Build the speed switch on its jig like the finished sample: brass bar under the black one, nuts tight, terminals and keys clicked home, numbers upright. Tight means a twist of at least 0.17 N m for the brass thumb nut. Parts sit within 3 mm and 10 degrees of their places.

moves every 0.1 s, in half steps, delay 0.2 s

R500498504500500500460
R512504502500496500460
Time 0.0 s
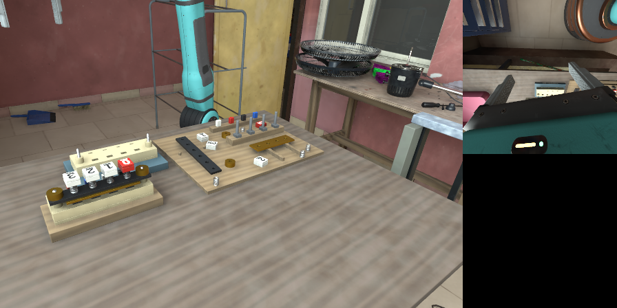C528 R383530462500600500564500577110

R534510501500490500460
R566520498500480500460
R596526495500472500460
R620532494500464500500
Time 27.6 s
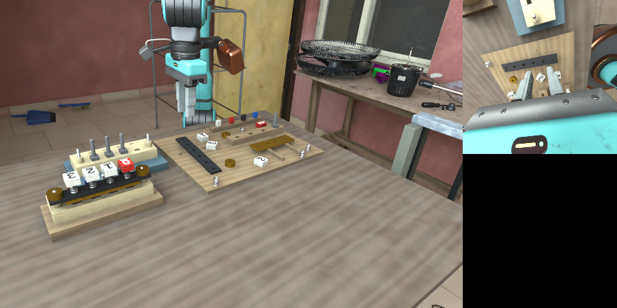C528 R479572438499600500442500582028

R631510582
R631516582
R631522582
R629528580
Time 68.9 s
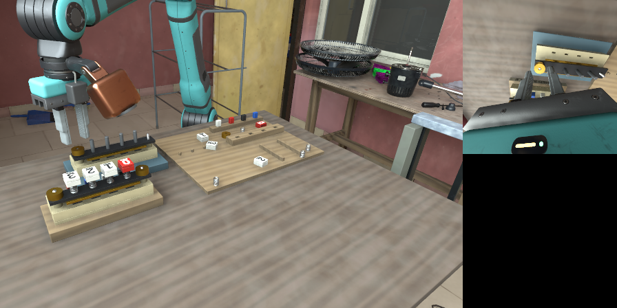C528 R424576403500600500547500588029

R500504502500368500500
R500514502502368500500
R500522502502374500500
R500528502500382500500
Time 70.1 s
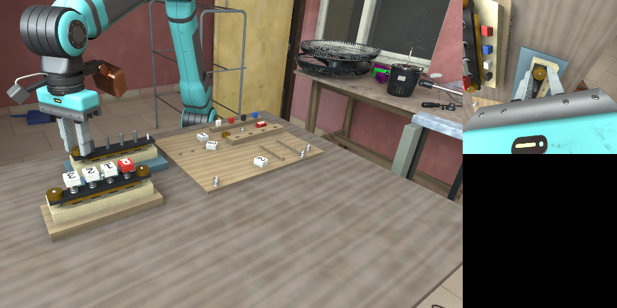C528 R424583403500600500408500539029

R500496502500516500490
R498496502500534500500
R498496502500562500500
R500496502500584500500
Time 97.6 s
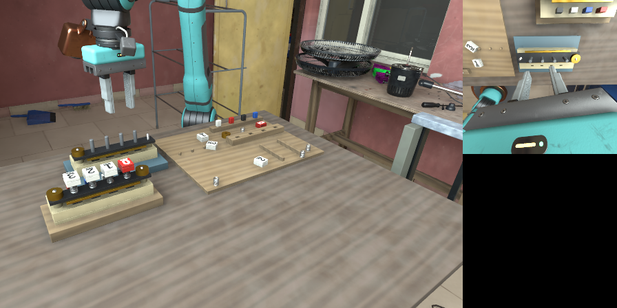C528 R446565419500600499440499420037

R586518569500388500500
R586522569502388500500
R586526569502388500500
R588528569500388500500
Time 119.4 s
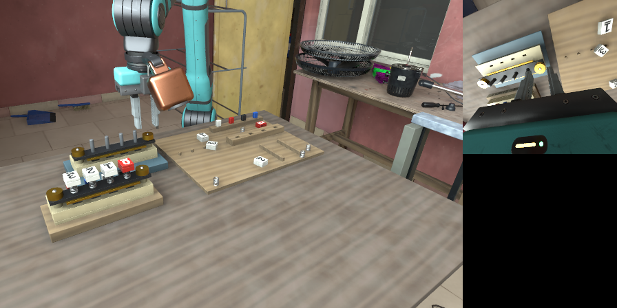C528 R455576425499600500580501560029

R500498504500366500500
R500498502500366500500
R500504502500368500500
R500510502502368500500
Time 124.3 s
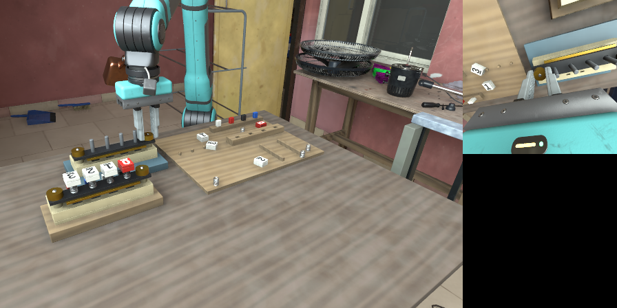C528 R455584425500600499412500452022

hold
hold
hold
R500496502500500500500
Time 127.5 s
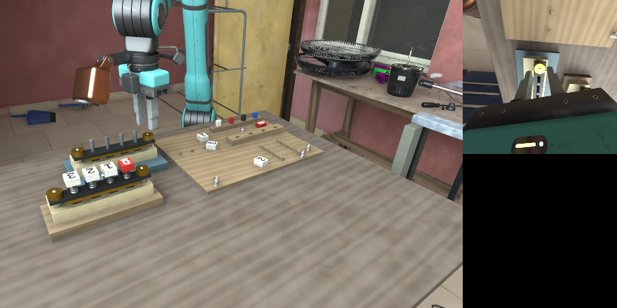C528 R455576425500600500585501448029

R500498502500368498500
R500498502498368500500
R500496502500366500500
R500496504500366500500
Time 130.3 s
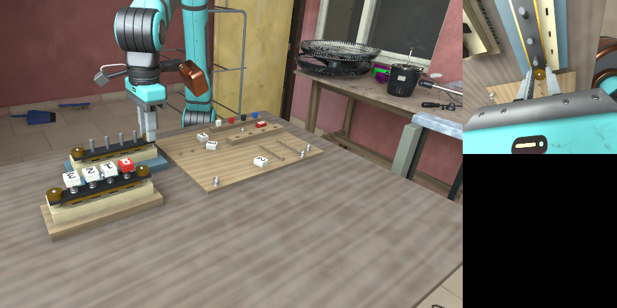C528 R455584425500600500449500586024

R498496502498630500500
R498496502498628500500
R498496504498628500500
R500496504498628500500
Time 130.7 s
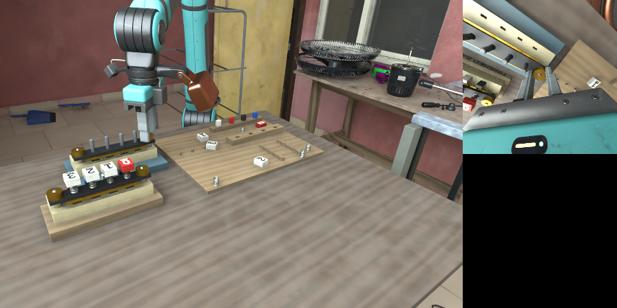C528 R455584425500600500528500596024

R500496504498630500500
R500496504500630500500
R500496504500630502500
R500496504500630502500
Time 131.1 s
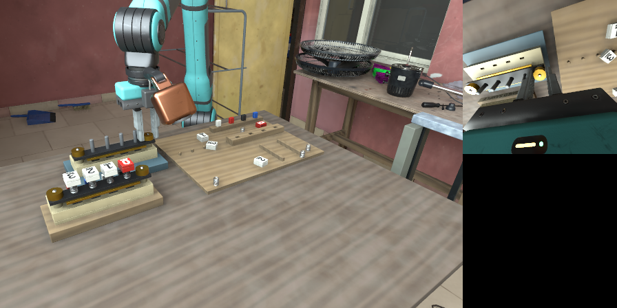C528 R455584425500600500588500547024

R500496504500630502500
R500496504500628500500
R500496504500628500500
R500496504500628500500
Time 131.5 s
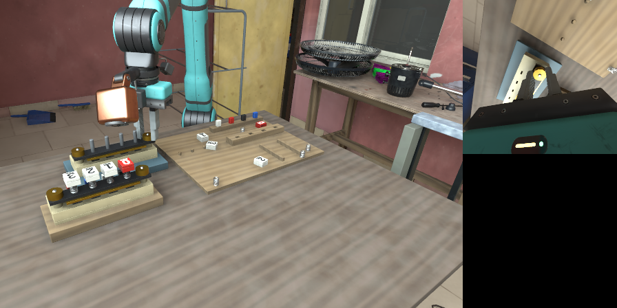C528 R455584425500600500595500468024

R500496504500630500500
R500496504500630500500
R502496504500630500500
R502496504500628500500
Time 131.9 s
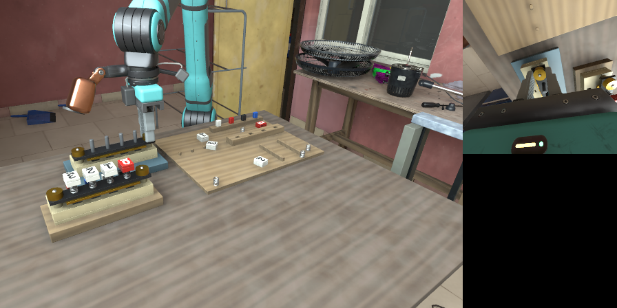C528 R455584425500600500543500410024

R502496504500628500500
R502496504500630500500
R502496502500630500500
R502496502500630500500
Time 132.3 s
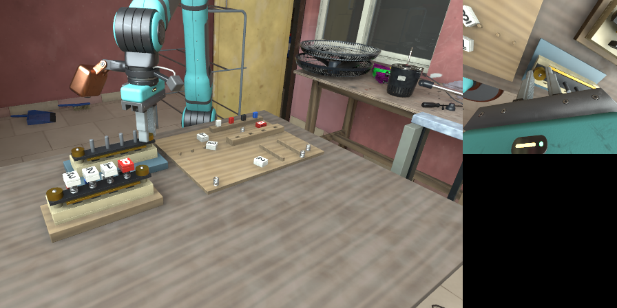C528 R455584425500600500464500407024

R502496502500628500500
R500496502500628498500
R500496502500596498500
R500496502500554498500
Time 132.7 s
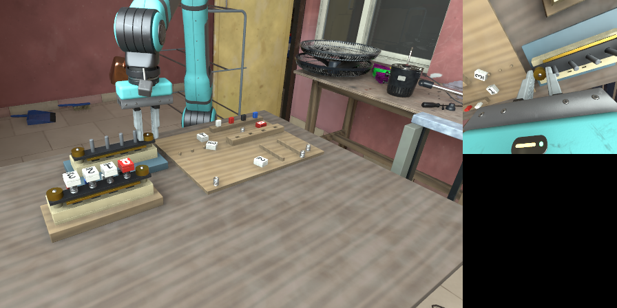C528 R455584425499600500408499461024

hold
hold
hold
R500496502500500500510
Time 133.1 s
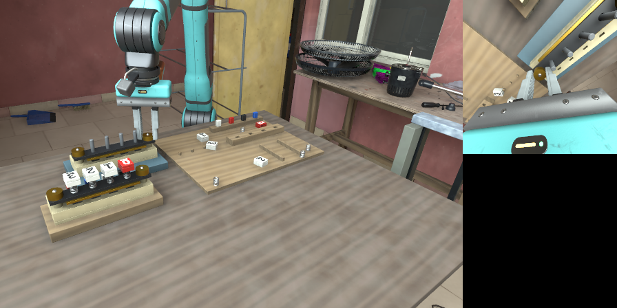C528 R455584425500600500400500494024

R500496502500500500505
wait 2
R500496502
R500488502
R500478502
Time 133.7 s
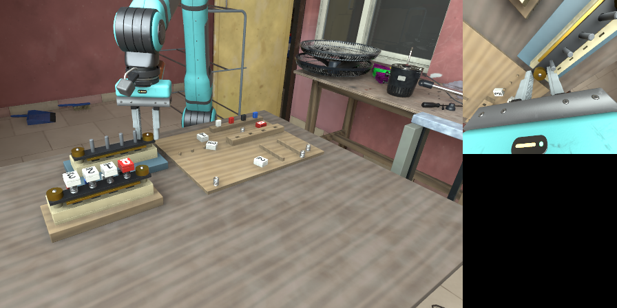C528 R455584425500600500400500494029

R500468504
R500466504
R500466504
R500472502498486500500
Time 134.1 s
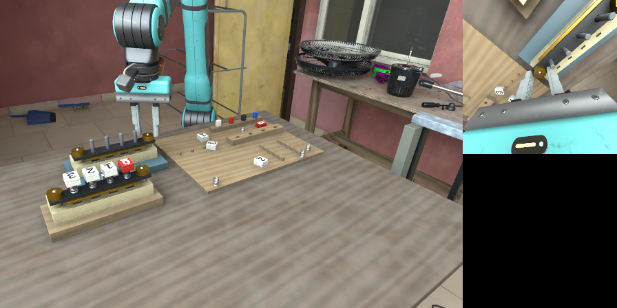C528 R455581425500600500400500494029

R500482502500446500500
R500492502500402500500
R500498502500376500500
R500498502500370500500
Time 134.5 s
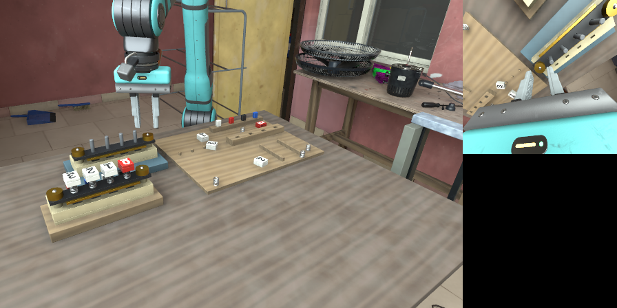C528 R455576425500600500401500484029

R500496504500368500500
R500498502500368500500
R500506502498370500500
R500514502498376500500
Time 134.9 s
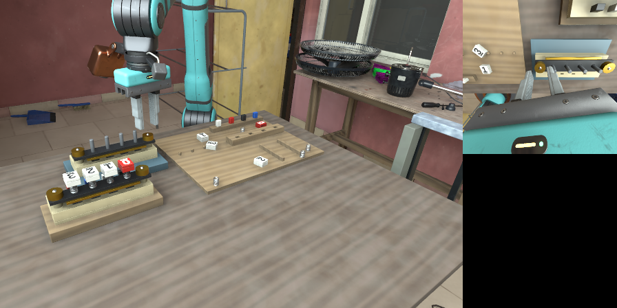C528 R455576425500600500442500419029

R500524504498384500500
R500530504500396500500
R498528502500416500500
R498522502500436500500
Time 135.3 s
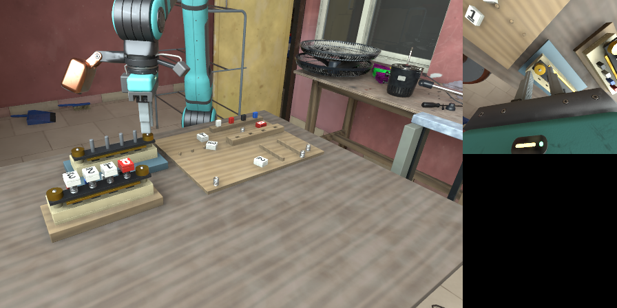C528 R455579425500600500516500401029

R498512502498462500500
R500504504
hold
hold
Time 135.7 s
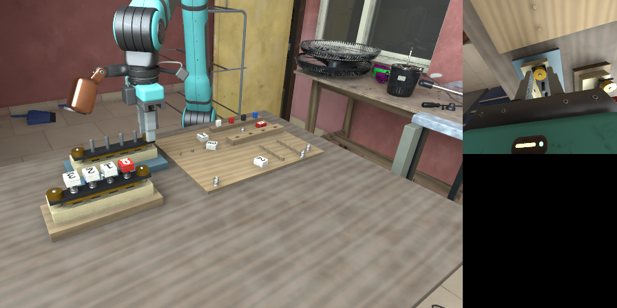C528 R455584425500600501557501418029

hold
R500498502500500500487
hold
hold
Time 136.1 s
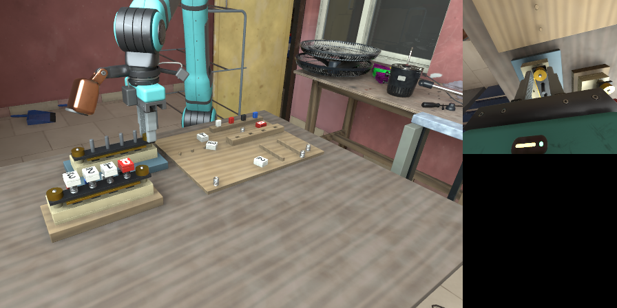C528 R455584425500600500559500419029

hold
R500498502500502500492
R500498502500514500500
R500498502500532500500
R500496502500558500500
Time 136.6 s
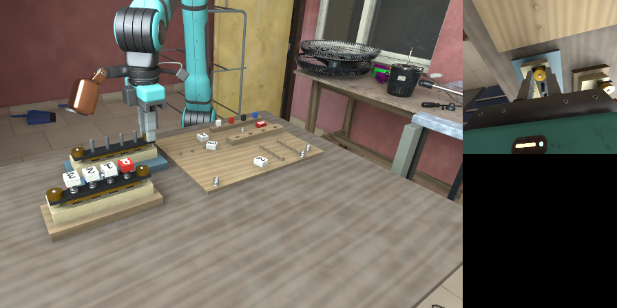C528 R455584425500600500558500419023

R500496502500582500500
R500498502500600500500
R500498502500610500500
R500498502500602500500
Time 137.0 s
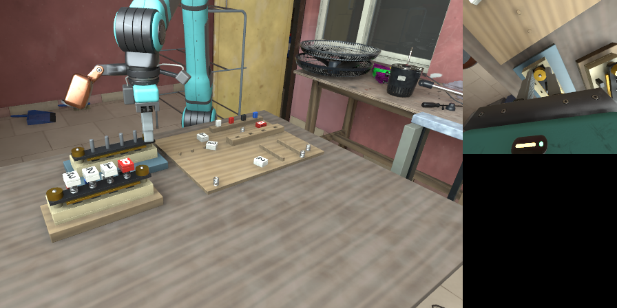C528 R455584425500600500523500403023

R500496502500588500500
R500496504500574500500
R500496504500570500500
R500496504500568500500
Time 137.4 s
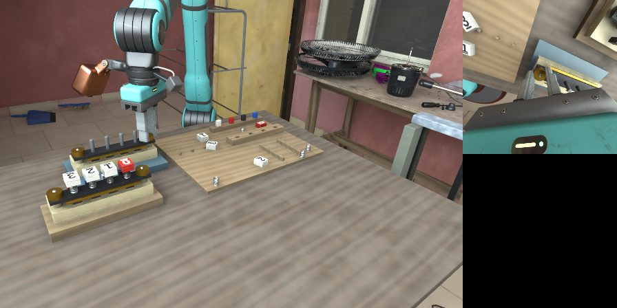C528 R455584425500600500463500407023

R500496504500570500500
R500496504500570500500
R500496504500570500500
R500496504500568500500
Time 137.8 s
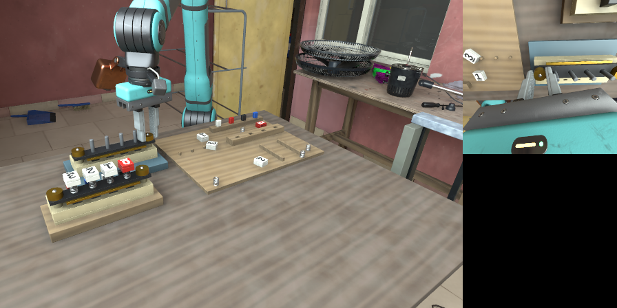C528 R455584425500600500428500431023

R500496504500568500504
R500496504500570498500
R500496502500486500500
hold
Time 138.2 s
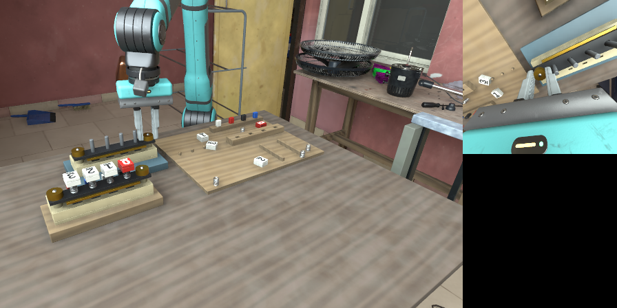C528 R455584425499600500406499467022

hold
hold
hold
R500498502500498500510
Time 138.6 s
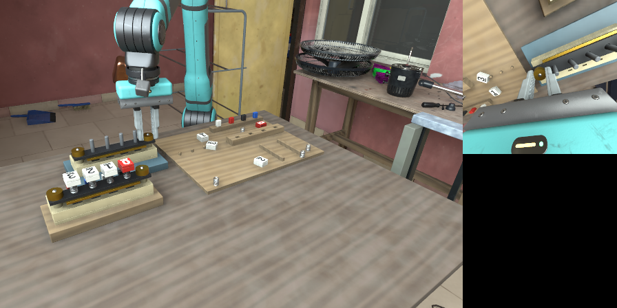C528 R455584425500600500410500457022

R500498502500498500504
R500490502
R500470502
R506446498
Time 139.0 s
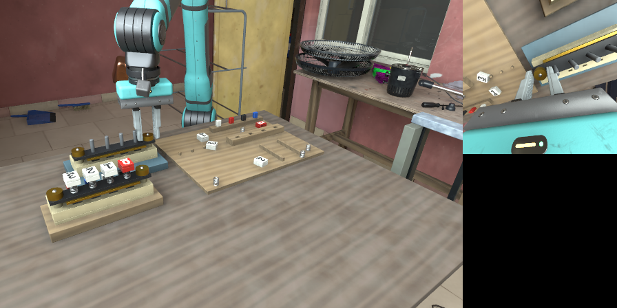C528 R455584425500600500410500457026

R528426487
R555426470
R588454449
R610490435
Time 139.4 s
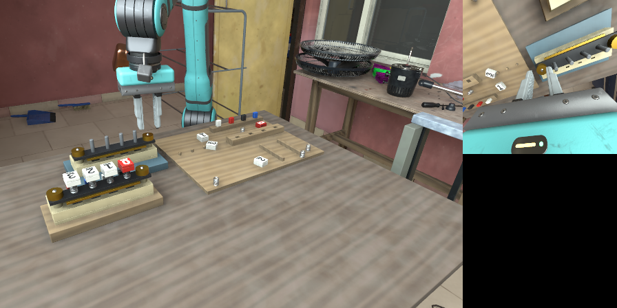C528 R458575423500600500410500456026

R622524426
R620542428
R610554435
R594560445
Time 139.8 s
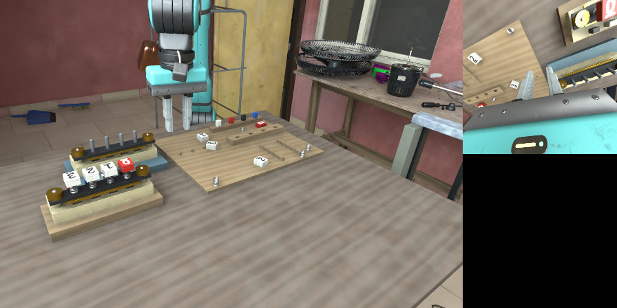C528 R477573412499600500410499456026

R573562458
R553558470
R529550483
R514536494
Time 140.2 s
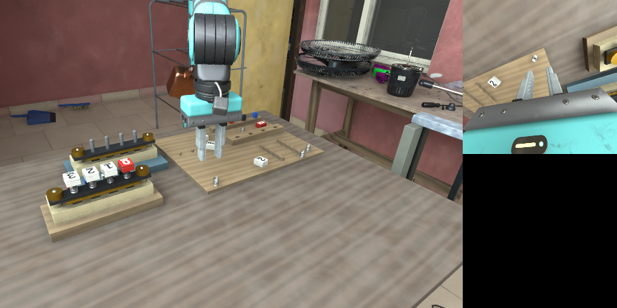C528 R493584402499600500410499456026

R502520500498500500500
hold
hold
hold
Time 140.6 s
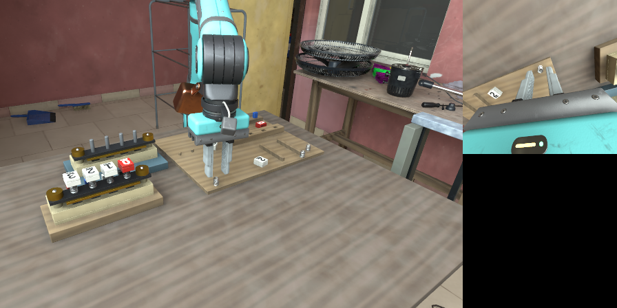C528 R496591400499600500410499456026

hold
R498510504500500500497
R496524504
R496530504
R498526502
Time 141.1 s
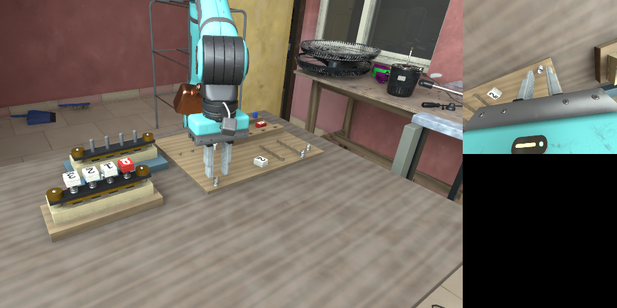C528 R496592400499600500410499456023

R500514504
hold
hold
hold
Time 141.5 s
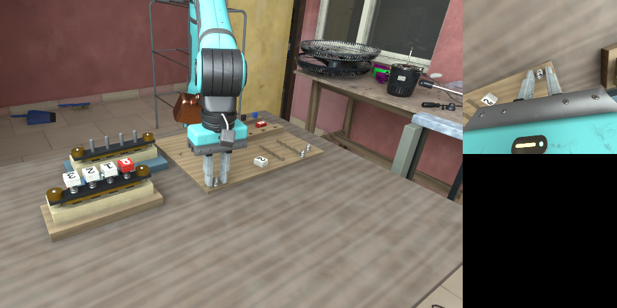C528 R496597400499600500410499456023

hold
R500496502500500498486
hold
hold
hold
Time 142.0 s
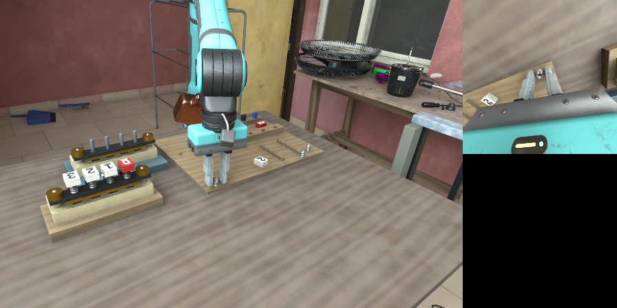C528 R496597400499600500410499456012

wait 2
R490476502500492500500
R476454505500482500500
R448428508500462500500
R420418512500440500500
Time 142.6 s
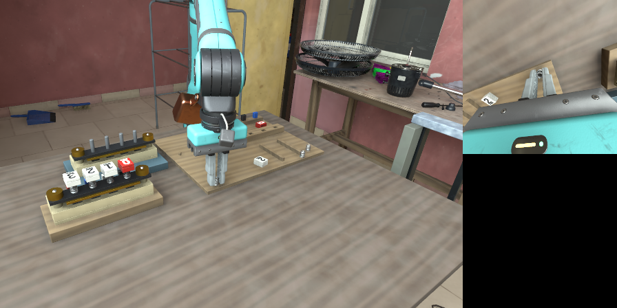C528 R496596400500600500410500456011

R392416513500420500500
R374418514500406500500
R364426516500398502500
R360432516498394502500
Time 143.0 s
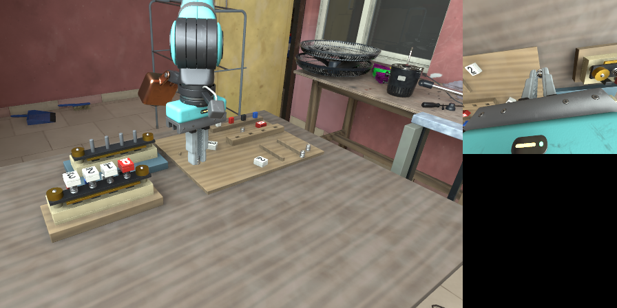C528 R483583402500600500429500429011

R358442518498392502500
R358450518500392500500
R360462518500396500500
R368478516500402500500
